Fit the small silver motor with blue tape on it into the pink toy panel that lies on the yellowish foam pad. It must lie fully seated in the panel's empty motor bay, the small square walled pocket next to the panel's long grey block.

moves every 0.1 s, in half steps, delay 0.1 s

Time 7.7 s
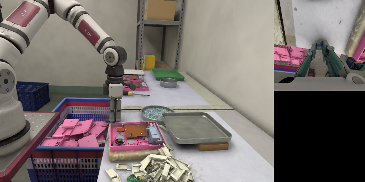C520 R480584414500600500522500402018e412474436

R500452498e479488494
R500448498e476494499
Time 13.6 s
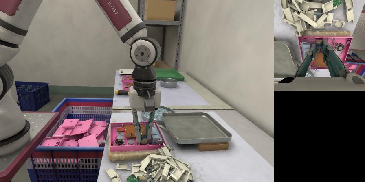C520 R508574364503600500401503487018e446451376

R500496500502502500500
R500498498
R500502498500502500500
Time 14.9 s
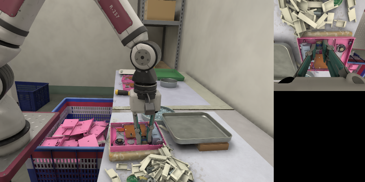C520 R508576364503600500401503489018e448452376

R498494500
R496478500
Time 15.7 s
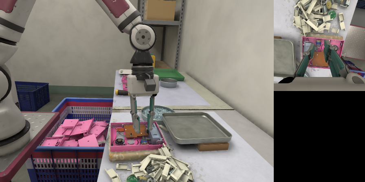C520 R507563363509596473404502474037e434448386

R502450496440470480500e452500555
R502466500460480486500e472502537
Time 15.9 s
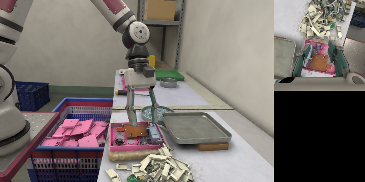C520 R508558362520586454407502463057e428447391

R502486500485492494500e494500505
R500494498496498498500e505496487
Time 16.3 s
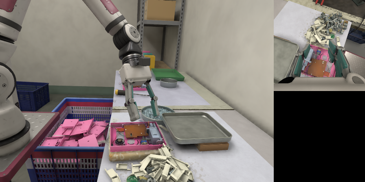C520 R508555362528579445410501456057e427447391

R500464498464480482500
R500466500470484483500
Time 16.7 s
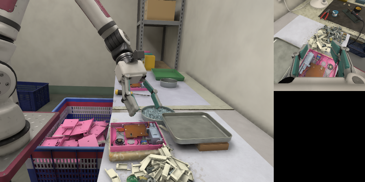C520 R509548362543561434416500445072e422447397

hold
hold
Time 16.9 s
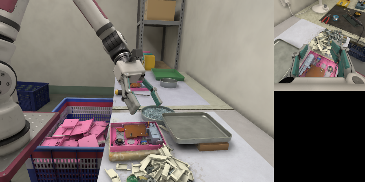C520 R509548362545559433417500445072e422447397

hold
R498496500
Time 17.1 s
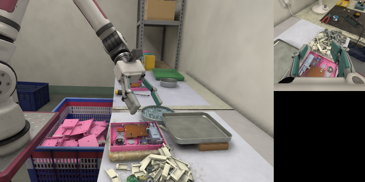C520 R509548362545559433417500445072e422448398

hold
hold
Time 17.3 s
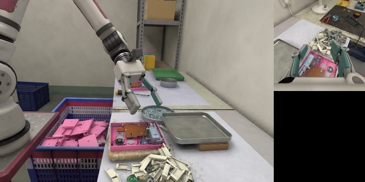C520 R509548362545559433417500445072e422448398

hold
hold
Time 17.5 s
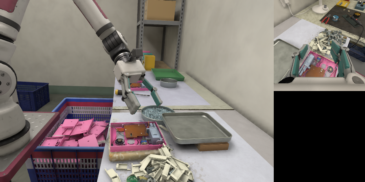C520 R509548362545559433417500445072e422448398

hold
hold
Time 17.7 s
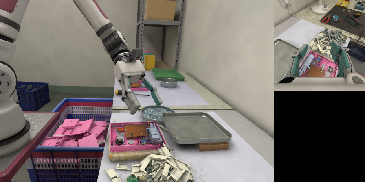C520 R509548362545559433417500445072e422448398

done
